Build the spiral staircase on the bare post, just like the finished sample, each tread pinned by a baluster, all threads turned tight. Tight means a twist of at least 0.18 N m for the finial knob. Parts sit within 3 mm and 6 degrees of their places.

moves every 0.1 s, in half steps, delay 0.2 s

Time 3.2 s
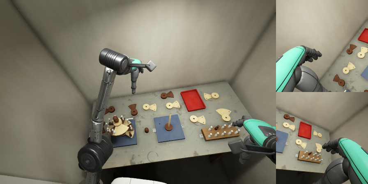C552 R565617284500600501527500596096t515488623i521606624m504606625r487607622l472604602e592636220 L485608349500600501474501404096t515512623i521394624m504394625r487393622l472396602e447623280

hold
B501497503
B504488511
B508475522
B512463532
B515453541
B518445548
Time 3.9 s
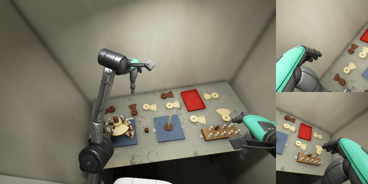C552 R568617288500600501523499597096t515488623i521606624m504606625r487607622l472604602e596636224 L484608350501600501478501402096t515512623i521394624m504394625r487393622l472396602e449623279

B520441553
B522439555
B521440554
B520442551
B518448546
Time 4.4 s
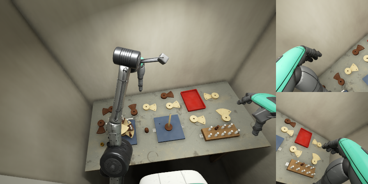C552 R583617307500600501505499600096t515488623i521606624m504606625r487607622l472604602e620636248 L489608352500600501496501400096t515512623i521394624m504394625r487393622l472396602e466623277

B515456540
B511466531
B507478520
B503490509
hold
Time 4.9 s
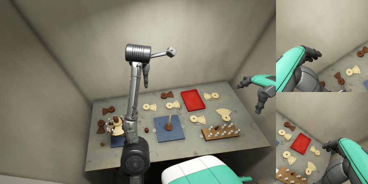C552 R592618325499600500490500599096t515488623i521606624m504606625r487607622l472604602e638636274 L492608356500600500511500401096t515512623i521394624m504394625r487393622l472396602e481623277

hold
hold
hold
hold
hold
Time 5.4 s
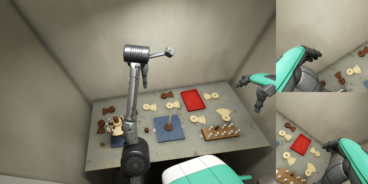C552 R591617325500600501489499599096t515488623i521606624m504606625r487607622l472604602e639636276 L491608355500600501512501401096t515512623i521394624m504394625r487393622l472396602e482623277

hold
hold
hold
hold
R501496498 L501496498e502496499
R499484496e501486496 L500482494e510486494
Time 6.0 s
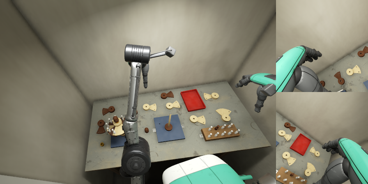C552 R591617325500600500489500599096t515488623i521606624m504606625r487607622l472604602e640636276 L492608356500600501512501401096t515512623i521394624m504394625r487393622l472396602e483623277

R500468492502500501500e500472492 L498470493501498502500e506474493
R501454490e500460492 L501444482504500501500e504456485
R502446494e497452495 L504414462508500500500e514438466
R501442496e492448498 L506392450510500501500e517426455
R501448498e494454498 L507400452508500500500e511432460
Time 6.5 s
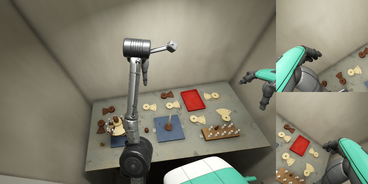C552 R591610324499600501489499599096t515488623i521606624m504606625r487607622l472604602e639631275 L492598352499600503512503401096t515512623i521394624m504394625r487393622l472396602e484617275

R499454502e497456497 L505408460506500502500e506436464
R499456504e497456497 L503414466506500502500e503438466
R499458504e499458496 L503420468504500501500e502440469
R499458502e497458495 L503420466504500501500e502440469
R501458502e499458496 L505422466504500501500e504442472
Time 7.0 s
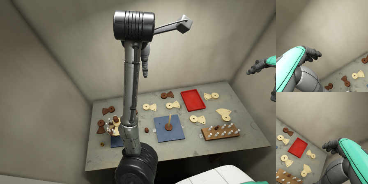C552 R591596324499600501489499599096t515488623i521606624m504606625r487607622l472604602e638617274 L493573340499599512512512401096t515512623i521394624m504394625r487393622l472396602e487598264

R501458504e497458497 L505424466504500501500e504442472
R499460504e497458497 L504430470504500501500e503444474
R498470506e501462496 L502442478e490450485
R498482506e503476497 L502462486e478468498
R500494506498500499500 Le483488501
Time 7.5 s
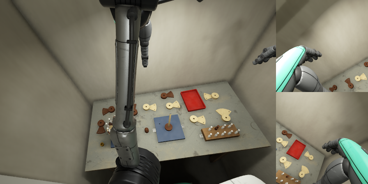C552 R591585324499600501489499599096t515488623i521606624m504606625r487607622l472604602e637606274 L494554331498599517512517402096t515512623i521394624m504394625r487393622l472396602e488582257

L499500502500500500500e496502501
Le501504498
Le502502499
Le501500498
R499498496 Le501500498
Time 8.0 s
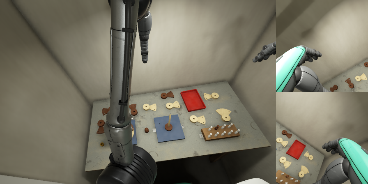C552 R591584326500600500489500599096t515488623i521606624m504606625r487607622l472604602e637603274 L494551331498599517512517402096t515512623i521394624m504394625r487393622l472396602e485578256

Le501500498
L500500500 E498503
E489520
E475546
E464567
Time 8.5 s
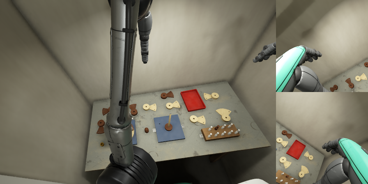C552 R591584325500600500489500599096t515488623i521606624m504606625r487607622l472604602e637603274 L495551331498599517512517402096t515512623i521394624m504394625r487393622l472396602e485578256

E464567
R500498500 E475546
hold
hold
hold
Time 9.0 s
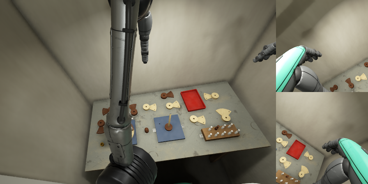C552 R591583325500600500489500599096t515488623i521606624m504606625r487607622l472604602e637603274 L495551330498599517512517402096t515512623i521394624m504394625r487393622l472396602e484578257

hold
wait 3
L500500500i499500500m500508500r500502501
Li497500500m500530494r500525500l501510505
Li495500500m501553474r501555484l504540505
Li495500500m502552453r502560458l507562484
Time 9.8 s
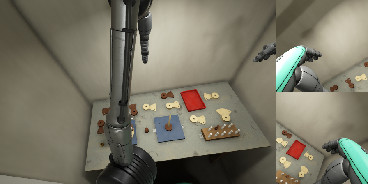C552 R591583325500600500489500599096t515488623i521606624m504606625r487607622l472604602e637603274 L495551331498599517512517402096t515512623i521394624m504398625r487394622l472396602e484578257

Lm502531456r502540446l506553458
Lm501510474l503525457
Ll500504472
Lm500501498r500500495l500500492
Ll501500498
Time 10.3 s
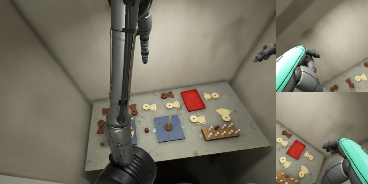C552 R591583325500600500489500599096t515488623i521606624m504606625r487607622l472604602e637603274 L495551331498599517512517402072t515512623i515395624m506456575r490460569l479461567e484578257

Ll501500498
Ll500499497
Ll500500498
Ll500500499
L494498503502498500500
L482496514506496499500
R500500500 L465494528511494495500
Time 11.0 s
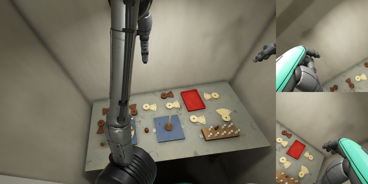C552 R591583325500600500489500599096t515488623i521606624m504606625r487607622l472604602e637603274 L495551331498599517512517402072t515512623i515395624m506457574r490460566l478461560e484578257

L447496543515492494500
L432502553519488492500e426518518
L421518564519486492500e406526518
L412540573517486492500e400534515
L409568581513488489500e396544513
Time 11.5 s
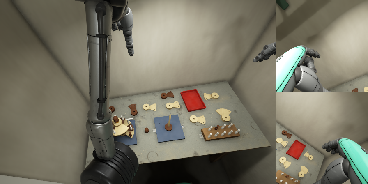C552 R591583325499600500489500599096t515488623i521606624m504606625r487607622l472604602e637603274 L482550341500596529521528406072t515512623i515395624m506457574r490460566l478461560e475581260

L409600583507490487500e393554507
L411632577502492484500e390562498
L417662565496492479500e393568489
L426684550490494477500e402572477
L438696530485496474500e414570473
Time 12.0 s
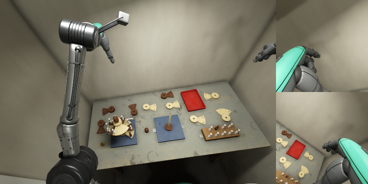C552 R591583326499600500489500599096t515488623i521606624m504606625r487607622l472604602e637603273 L459576362507593536533531411072t515512623i515395624m506457574r490460566l478461560e447593262

L453694511483496472500e427566468
L466678494483496470500e439558467
L477652486483496472500e453552469
L488616481486496478500e467538474
L494580483490496485500e480524484
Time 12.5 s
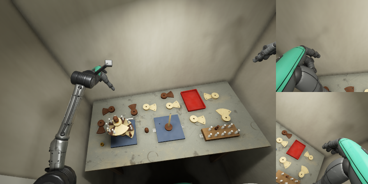C552 R591583326500600500489500599096t515488623i521606624m504606625r487607622l472604602e637603274 L446626366530592524543509410072t515512623i515395624m506457574r490460566l478461560e426611255

L499538492e491510491
L500510498
L500500500
hold
hold
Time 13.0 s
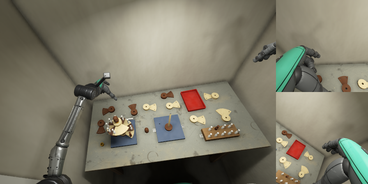C552 R591583325500600500489500599096t515488623i521606624m504606625r487607622l472604602e637603274 L445640363538591519545500411072t515512623i515395624m506457574r490460566l478461560e421617251

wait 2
Ri499500500m500496500
Ri497500500m500476497r500484501l500495502
Ri496500500m501449480r500456492l502471507
Ri495500500m502444456r502437465l506442491
Rm502464456r503451448l507441464
Rm501487472r502477457l505466455
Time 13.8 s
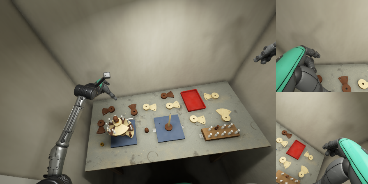C552 R591583325500600500489500599090t515488623i519606624m504580621r487588622l472596606e637603274 L445640363538591519545500411072t515512623i515395624m506457574r490460566l478461560e421617251

Rl501492467
Rm500499495l500501486
Rr500500498
Rr500501496l501500497
hold
